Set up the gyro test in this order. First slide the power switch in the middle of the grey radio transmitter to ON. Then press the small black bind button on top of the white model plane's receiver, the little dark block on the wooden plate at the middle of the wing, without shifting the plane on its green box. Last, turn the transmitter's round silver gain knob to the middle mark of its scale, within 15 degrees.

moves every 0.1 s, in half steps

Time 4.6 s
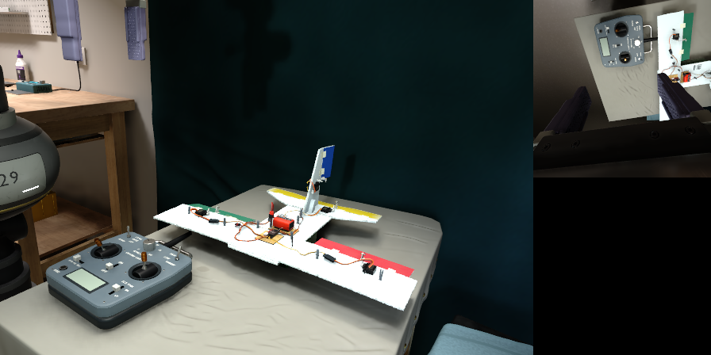C519 R442509395500600500554500584094e377414436

R500500500500500500460
R498510498500500500460
R496528497500500500460
R493558493500502500460
R488592488500502500460
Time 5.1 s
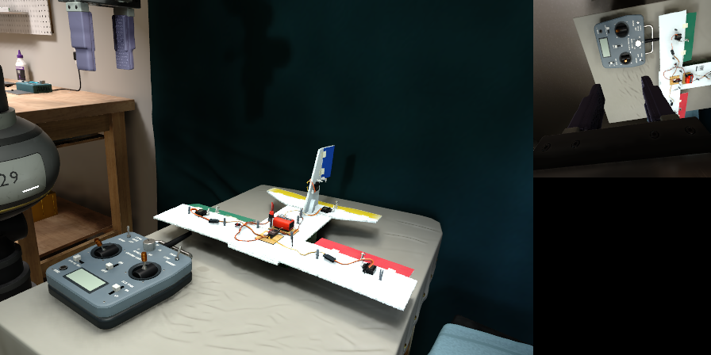C519 R441514395500600500554500584042e378415436

R485618483500502500460
R483636481500502500469
R481642480
R481646482
R481646480498502500500
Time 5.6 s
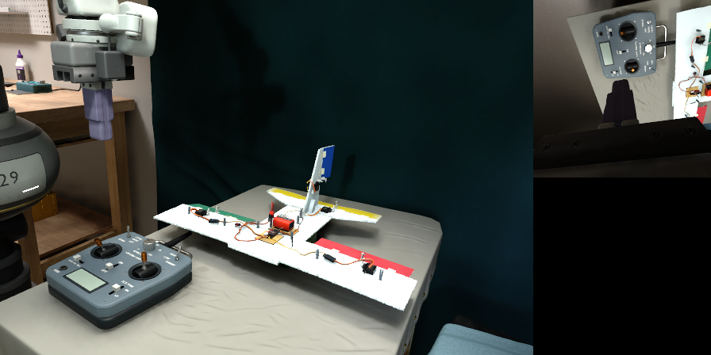C519 R438540391499600500555500584000e389421428

R481646480
R483646483
R485646483500502498500
R486640487500504498500
R488630490
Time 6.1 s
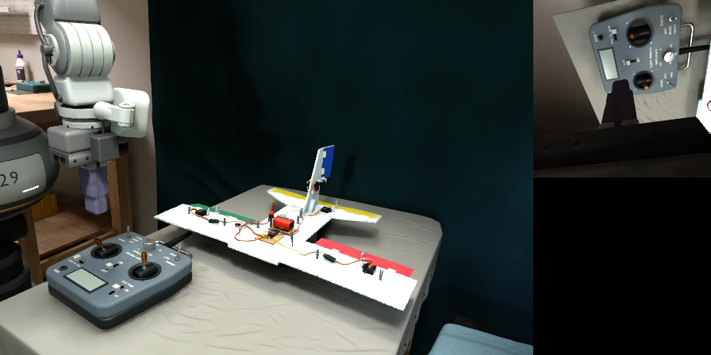C519 R435568388500600500556500583000e401435417

R491608494
R494582497
R498552498
hold
hold
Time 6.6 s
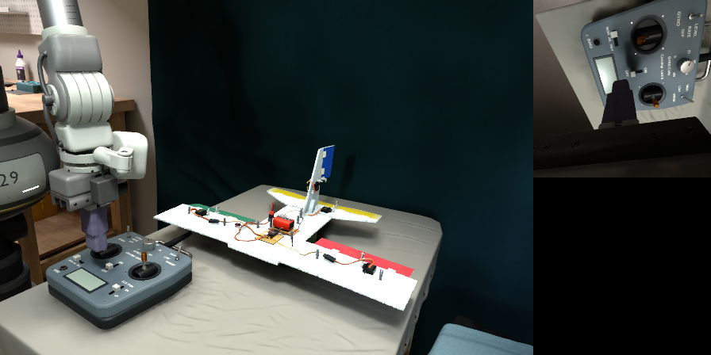C519 R434581387500600500557500582000e408445410

hold
hold
R498504500
R498520500
R498538500
R500550502
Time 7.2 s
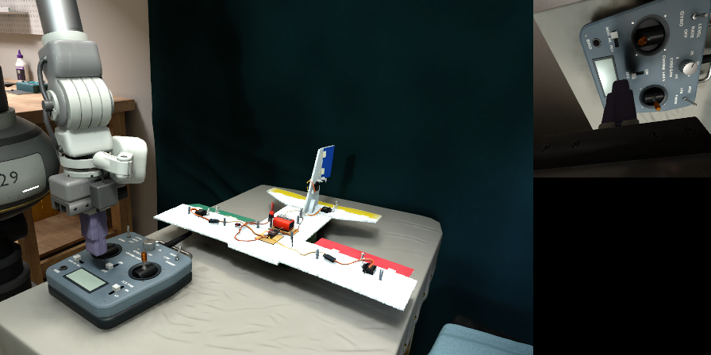C519 R434583387500600500557500582000e409447409

R500552502
R502544502
R501532504
R505520507
R506510511
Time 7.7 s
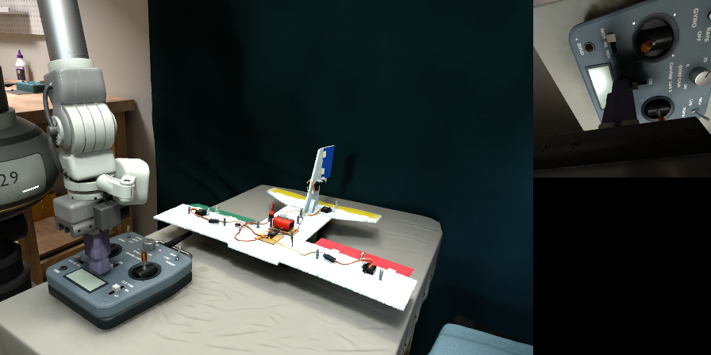C519 R435591388500600500557500582000e412453407

R508502514
R510500514
R510500514
R510500514
R506500511
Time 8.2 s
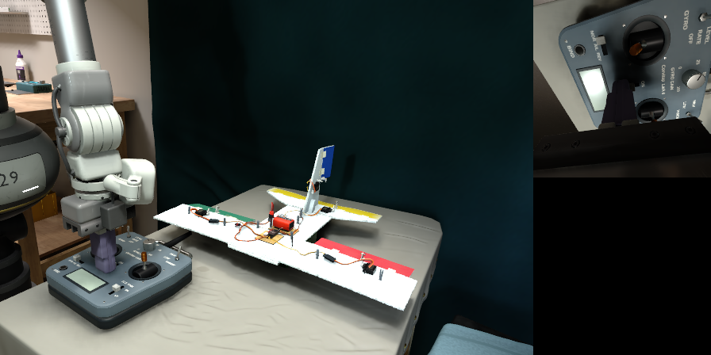C519 R436592390500600500557500582000e413454409

hold
hold
hold
R500498500
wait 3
R500480500
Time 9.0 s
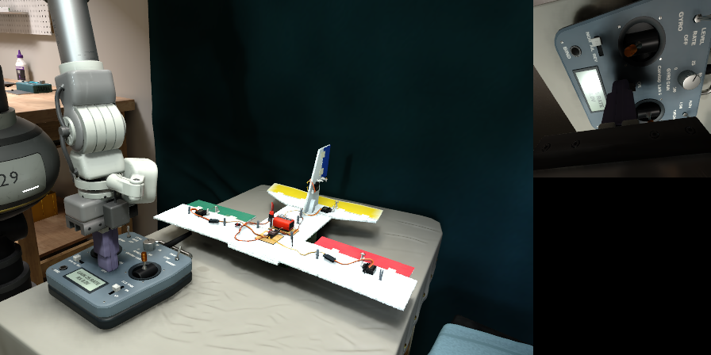C519 R437592391500600500557500582000e414454409

R502460500
R522430504
R545412512
R581416524500498500500
R608434535
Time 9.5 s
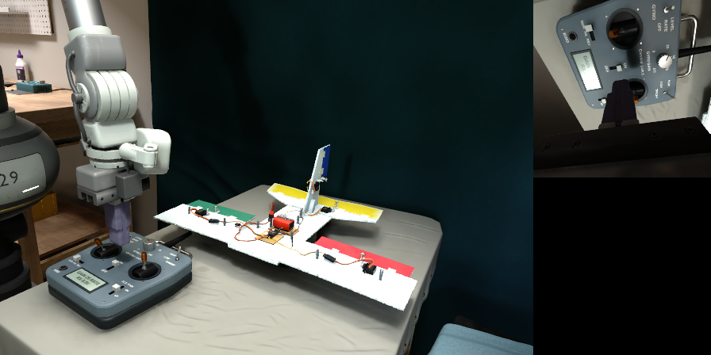C519 R444579393500600500557500582000e411446415

R628458545
R640476549500498500500
R643486551
R643490551500496500500
R643492551
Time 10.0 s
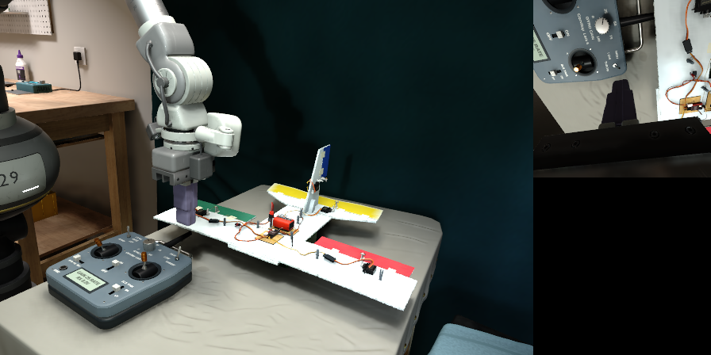C519 R470574402499600500555500583000e420451426

R645494554
R645494554
R643498551500498498500
R634504548
R618512543498496498500
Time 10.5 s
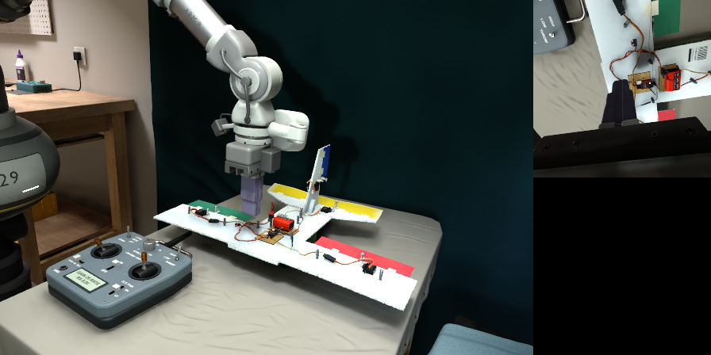C519 R497574411499600500554500584000e430466433

R588520531
R559524522
R533522510
hold
R506506501
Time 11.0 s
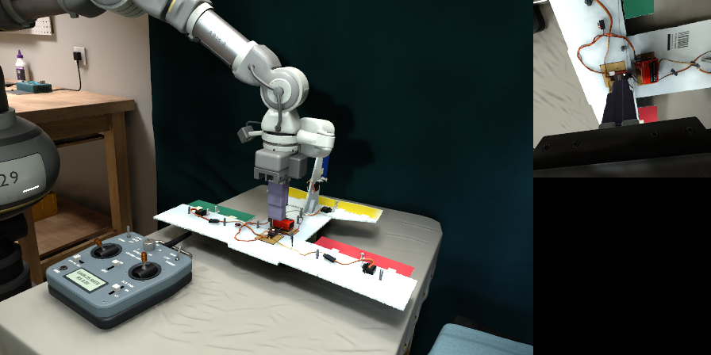C519 R506578415500600500553501585000e434479435

hold
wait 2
R498504500
R498508500
R498512500
R498512500
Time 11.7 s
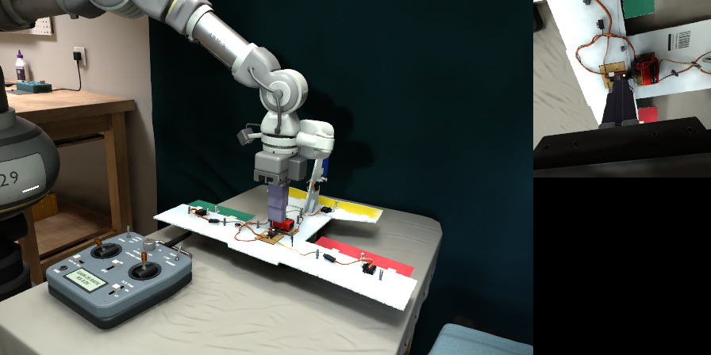C519 R506579415500600500553500585000e434480435

R496512499
R496512501
R496514501
R498514502
R498514500
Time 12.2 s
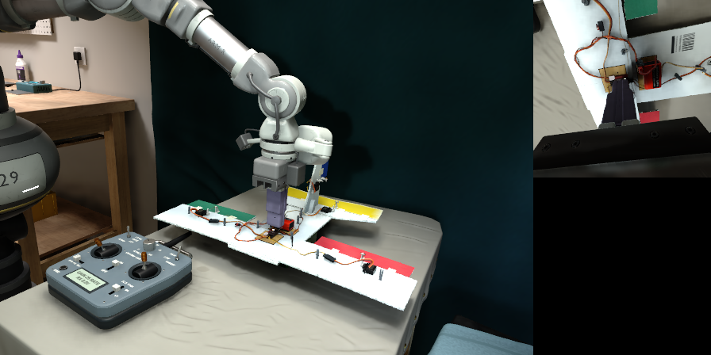C519 R506581415500600500553500585000e435481435

R498514500
R498514500
R500514500
R500512500
R500512500
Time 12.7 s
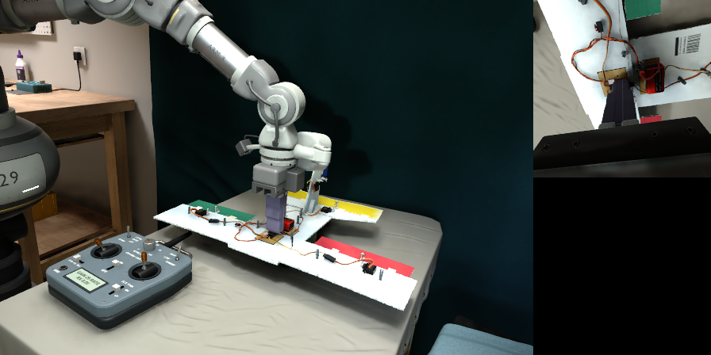C519 R506584415500600500553500585000e435483435

R500510500
R500510500
hold
hold
hold
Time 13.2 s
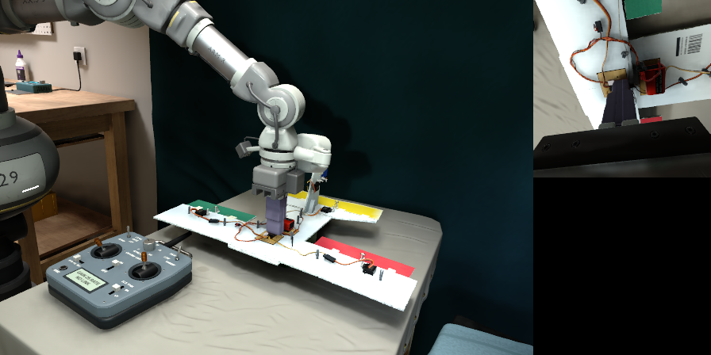C519 R506585415500600500553500585000e435484435

R496488499
R490468498
R458448495
R422436493500500500536
R384450488
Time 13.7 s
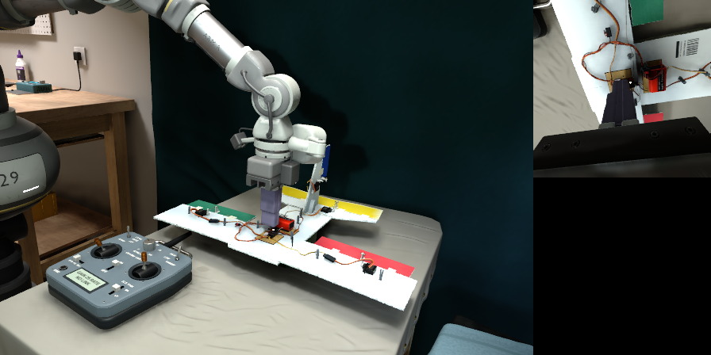C519 R502579414500600500553500585000e433475435

R360470486
R347490484
R340500484
R340506484
R340510484
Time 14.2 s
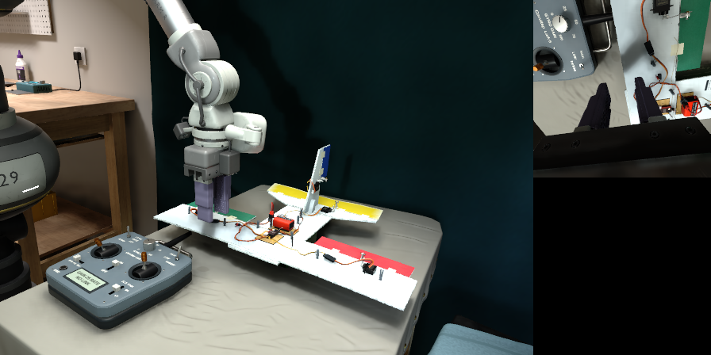C519 R475576411501600500553500585036e423453432

R350516484
R364522487
R398528490
R430530494
R462522497
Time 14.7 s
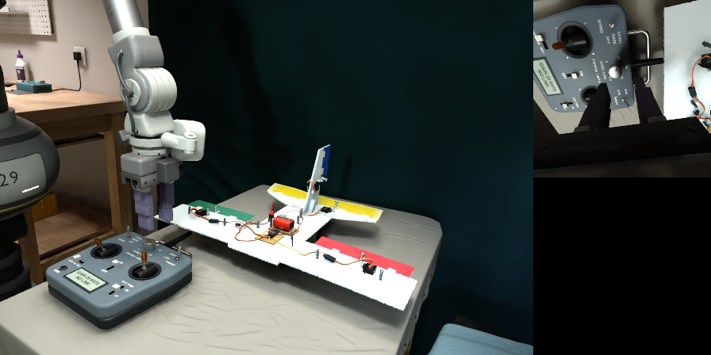C519 R451580409501600500553500585036e417446426

hold
hold
R496502499
hold
hold
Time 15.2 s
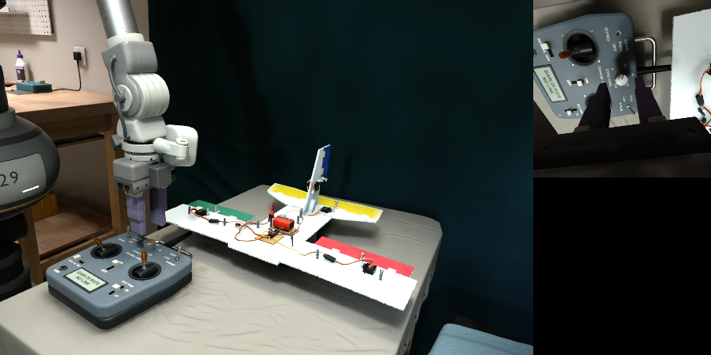C519 R449582408500600500553500585036e417447426

R500516500
R500530500
R498542500
R498544500500500500492
R498538500
